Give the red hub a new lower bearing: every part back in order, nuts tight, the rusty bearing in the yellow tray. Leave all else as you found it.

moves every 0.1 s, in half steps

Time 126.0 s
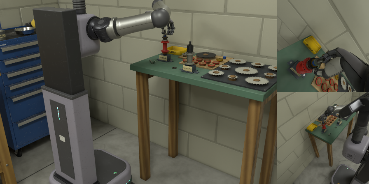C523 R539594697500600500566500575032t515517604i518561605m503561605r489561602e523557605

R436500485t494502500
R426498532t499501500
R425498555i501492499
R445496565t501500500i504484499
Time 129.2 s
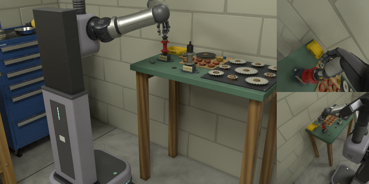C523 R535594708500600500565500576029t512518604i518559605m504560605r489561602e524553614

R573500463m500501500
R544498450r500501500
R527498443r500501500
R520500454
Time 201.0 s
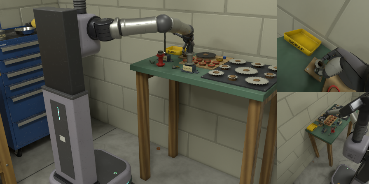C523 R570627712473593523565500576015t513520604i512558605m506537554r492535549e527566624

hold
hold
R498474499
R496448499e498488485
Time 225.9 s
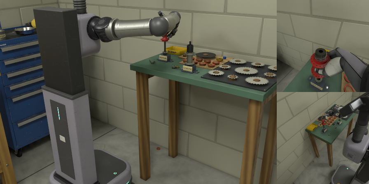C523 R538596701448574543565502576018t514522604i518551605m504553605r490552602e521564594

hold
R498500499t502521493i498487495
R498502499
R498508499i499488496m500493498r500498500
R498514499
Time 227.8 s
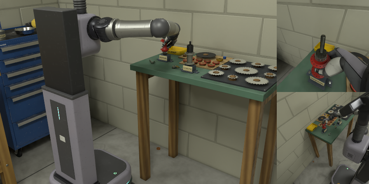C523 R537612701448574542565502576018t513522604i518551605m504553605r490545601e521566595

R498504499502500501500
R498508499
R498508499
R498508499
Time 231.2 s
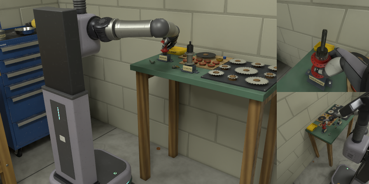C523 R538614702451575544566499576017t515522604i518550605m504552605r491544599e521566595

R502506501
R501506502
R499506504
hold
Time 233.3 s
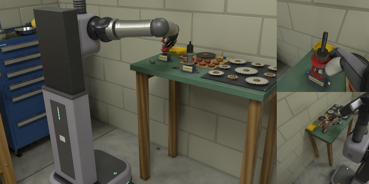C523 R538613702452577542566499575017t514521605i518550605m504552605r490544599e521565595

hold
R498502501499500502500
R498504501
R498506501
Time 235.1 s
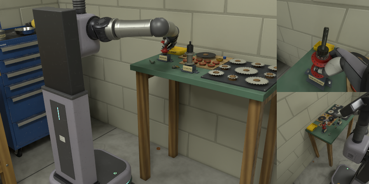C523 R538615702452577543566499575017t517522604i517550605m503551605r490542597e522565596

R496538499
R496540499
R498542499
R498544499
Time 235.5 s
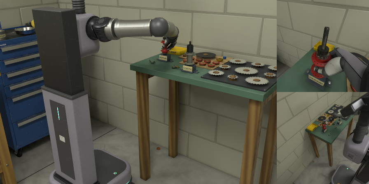C523 R538615702453577544566498575016t517522604i517550605m503551604r491542596e522565597

R505504506500500500500
hold
hold
Rm501495498r499507504
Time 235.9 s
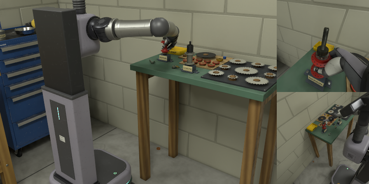C523 R538615702453577543566498575017t517521605i517550605m503551604r490541597e522565596

hold
hold
R499504502498500499500
R498504501499500498500
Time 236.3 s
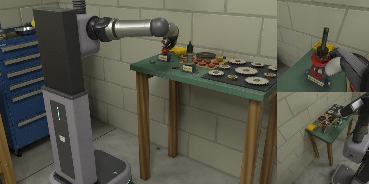C523 R538615702453577543566498575017t517521605i517550605m503551605r490542597e522565596

hold
R498504501499500498500
hold
hold
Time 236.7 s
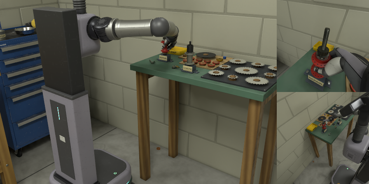C523 R538615702454578543566498575017t516522604i517550605m503551605r490542597e522565596

Rt499521493r500505503
hold
hold
R499500502
hold
hold
R499500502
R499498502500500500500
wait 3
R499502502t500515496i500493498m500496499r500502502
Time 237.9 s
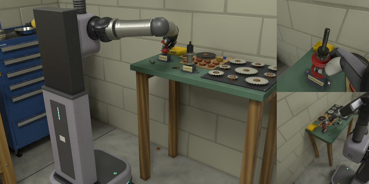C523 R538615702454578542566498575017t516522604i517550605m503552605r491543598e522565596

R499506502t500504499i500498499m500499499r500501500
Rt500499500i500501500m500501500
R501504498t500498500i500502500m500502500r500503500
R513498485t500497500i500504500m500504500r500505501
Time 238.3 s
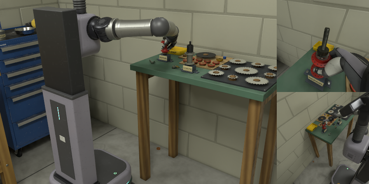C523 R538615702454578543566498575021t517519605i517552605m503553605r491543597e522565596

R527492471499498502500t499496500i500505500m500506500r500507502
R536484463497498503500t498491499i500513500m500511500r499520504
R534476464496498501500t497494499r499519504
R522472475487500488500t497497500i500508500
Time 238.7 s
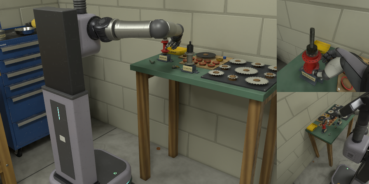C523 R544613696453578541565500576040t515512604i517564605m503563605r490562602e520566593

R512470487480500477500t498501500i500502500
R505468497474500469500
R502466501470500466500
R499464502469500464500t499501500
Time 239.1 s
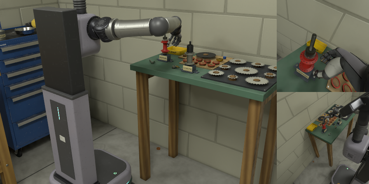C523 R546608694467590528565500576039t513513604i517565605m503565605r490565602e520564593

R499464504469500464500
R496464507471500464500
R493468510470500466500
R489472516470502466500
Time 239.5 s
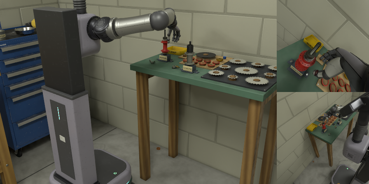C523 R546603695487598511565500576039t513514604i517565605m503565605r490565602e521558598

R485476523472502467500e507458548
R482484540480500475500e508460559
R477490556
R467496563
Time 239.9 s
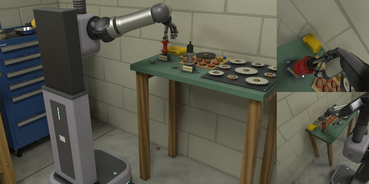C523 R543600701500600500565500576039t512514604i517565605m503565605r490565602e522551607

R451498561
R427498541500500500500
R412500524t507507501
R423500492t506510500
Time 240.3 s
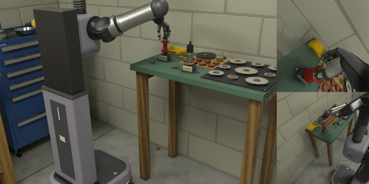C523 R534600707500600500565500576041t511511604i517565605m503565605r490565602e522546615

R447500461t502503500
R487498440
R523500438t499499500e498540435
R550502444e498544437
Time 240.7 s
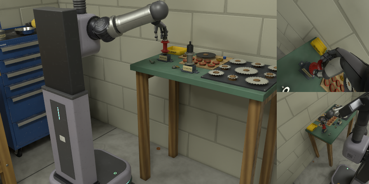C523 R529600701500600501564499577039t513514604i517565605m504566605r492576602e522548607

R569502451r498488499
R572502488m498492499r499487499
R562502537m499490499r499496500
R523498571i499493500m500497500r500501500
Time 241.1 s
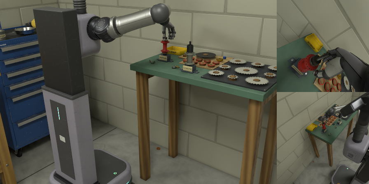C523 R541601699500600500565500576039t513514604i517566605m504564605r489563602e522550605

R479498577i500498500m500500501
R440498549m500501500r500502500
R417498521t507507501i500501500m500501500e498486520
R424500490t506509500e498498487
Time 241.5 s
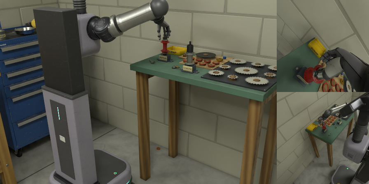C523 R532601707500600500565500576040t512512605i517564605m504565605r489565602e522545615

R445500461t502503500e498512458
R487498444t500501500e497524441
R524498440t499499500e496536434
R552500443
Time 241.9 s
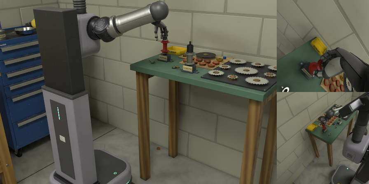C523 R530600701500600501564499577040t513514604i517565605m505568606r491576602e522548607

R567502451r499488500
R570502489m498492499r500488499
R560502538m498491499r500497500
R523500571i499494500m499497500r500501500
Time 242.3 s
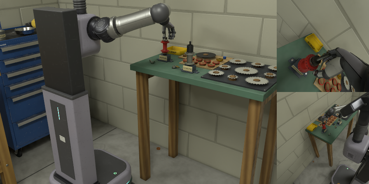C523 R541601700500600500565500576039t513514604i517566605m503564605r490563602e522550605

R480500575i500498500m499500500
R440498549m500501500
R416498523t507507501i500501500
R424500490t506510500e497498489
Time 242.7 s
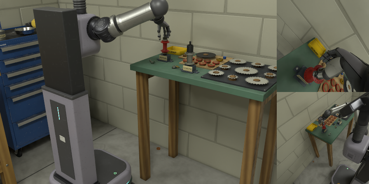C523 R532601707500600500565500576040t512512605i517565605m503565605r490565602e522545615

R445500461t502503500e499514460
R488498442t500501500
R524498440t499499500
R552500443
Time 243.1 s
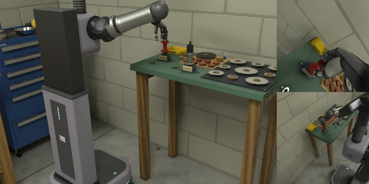C523 R530600701500600501564499577040t513514605i517565605m505568606r491575602e522548607

R567502451r499489499
R572502490m498492499r499488499
R562502537i499494500m499490499r499497500
R523500571i499494500m500497500r499500500
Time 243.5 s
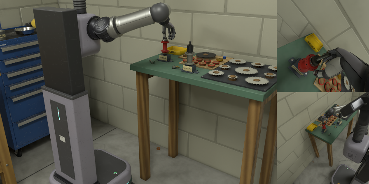C523 R541601698500600500565500576039t513514604i518566605m503565605r490563602e522550605

R480498575i500498500m500500501r500502500
R438498548m500501500e501482546
R416500523t507507501m500501500e498488520
R424502490t507510500
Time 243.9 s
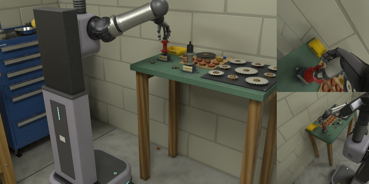C523 R534601707500600500565500576041t511511605i517564605m503564605r489565602e522545615

R447500461t502503500
R486498442
R522498440t499499500
R551500442r499495500
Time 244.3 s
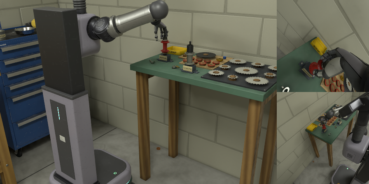C523 R529601701500600501564499576038t513514605i517564605m504565605r491576602e522548607

R567502451r499488500
R572502490m498492499r499488500
R564502538m499490498r500496500
R525500570i499493499m500497499r500501500
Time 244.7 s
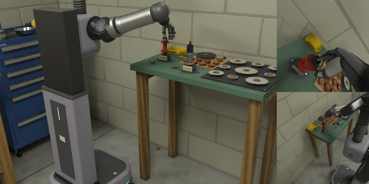C523 R541601700500600500565500576038t513514604i518565605m503564605r490563602e522549605

R480500575i500498500r500502500e506472573
R438500548i500501500m500501501r500502500
R417500526i500501500
R434500512t508510500
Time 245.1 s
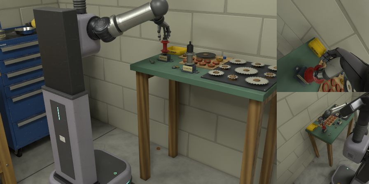C523 R532601708500600500565500576040t512512604i518565605m503565605r490565602e522545615

Rt502503500
R486498498
Rt499499500
hold
hold
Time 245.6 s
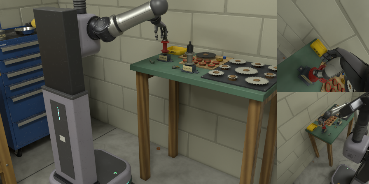C523 R530601708500600500565500576038t513514604i518565605m503565606r490565602e522544615

R485496481
R479494458
R496494443
R524496440
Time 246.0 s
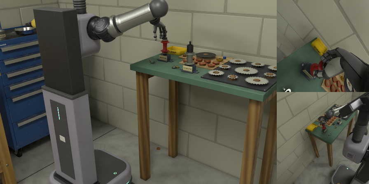C523 R528600703500600501565499576039t513514604i518565605m503565606r491570603e521545610

R552498443
R569500451r497488499
R572502488r499487499
R562502537m498490498r500496500e509484555
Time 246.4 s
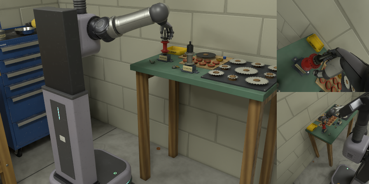C523 R539600697500600500565500576041t513514604i518568605m504566606r489564602e521550603

R525500572i498493500m499497499r500501500e510472578
R479498577i500498500
R437498550m500501500
R417498521t507508500i500501500
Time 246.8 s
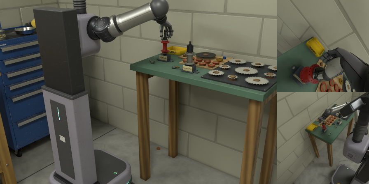C523 R536600707500600500565500576042t511510604i518564605m503564605r489565602e522545614

R424500490t505509500i500501500
R445500459t501503500
R486498442
R522498440t499499500
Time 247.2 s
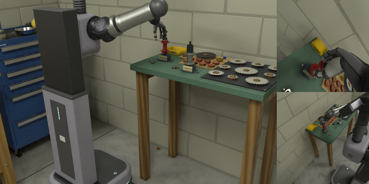C523 R528600702500600501565499576038t513515604i518565605m503565605r491573602e521545610

R550500444r499495500
R567502451r499488500
R572502488m498493499r499486499
R562502537m499490499r500496500e509484555
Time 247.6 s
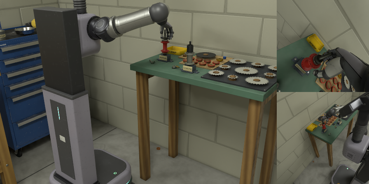C523 R539600697500600501565500576041t513514604i518568605m503566605r489563602e521550603

R525500572i499493500m500497500r500501500e510470580
R480500575i500498500e505472574
R440498549m500501500
R417498521t507507501m500501500
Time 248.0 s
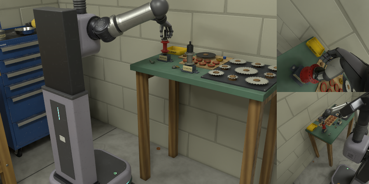C523 R536600707500600500565500576042t510510604i518564605m503564605r490565602e522545614

R424500490t506509500
R445500461t502503500
R485498444t500501500
R522498440t499499500
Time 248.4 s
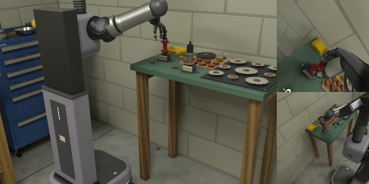C523 R528600702500600501565499576038t513514604i518564605m503565605r492573602e521545610

R551500442
R567500451r498488499
R572502488m498493499r499486499
R562502537m498489499r500495500e509484555
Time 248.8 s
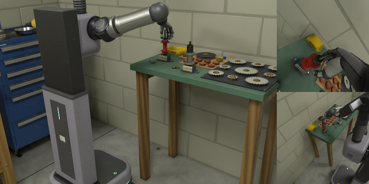C523 R539601697500600500565500576041t513514604i518567605m504566605r490563602e521549603

R525500572i498493500m499497500r500500501e510470580
R479500577i499498500r500503500e505470574
R439498551i499500500m500501500r500502500e498476548
R417498521t506508501i500501500
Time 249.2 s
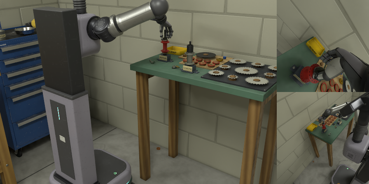C523 R536601707500600500565500576042t511510604i517564605m503564605r490565602e522544614

R424500488t505509500
R445498459t501503500
R486498442
R522498440t499499500
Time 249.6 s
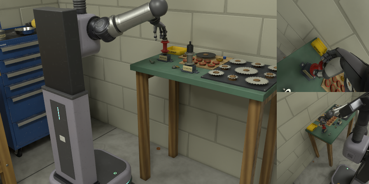C523 R528600702500600501565499576038t513515604i517565605m503565605r492573603e521544610

R552502444
R569502451r497488499
R579502486m498497500r497485499
R570502531m497491499r499492499
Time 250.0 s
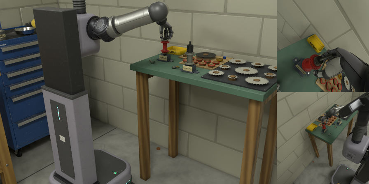C523 R539601697500600500565500576041t512514604i518568606m504567606r489563602e521549603

R529502565i498494499r500499500e508470578
R480500575i500498500m500499500r500503501e505470574
R437498552e500478548
R414498524t508505501m500501500
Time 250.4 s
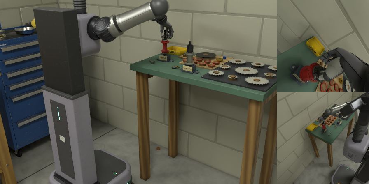C523 R538601706500600500565500576046t504506604i518565605m504564605r489565602e522544614

R421498493t512509501
R444498463t504503500
R488498442t500501500
R520500439
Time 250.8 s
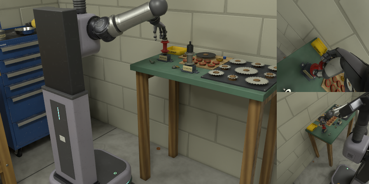C523 R528600702500600501565499576038t513514605i518564605m504565605r492572603e521544610

R528502456
Rr496491499
R518502474r495486499
Rm498499500r497483499
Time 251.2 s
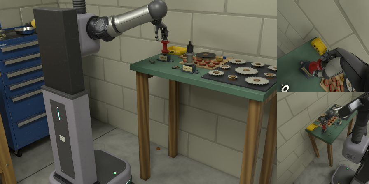C523 R529600700500600501563499578039t513514605i518564605m507566605r492578602e521547605

Rm497498500r498481498
Rm496497500r498478498
R525502472t500497500i500503500m495499500r498479497
R545502459m495498499r498478497
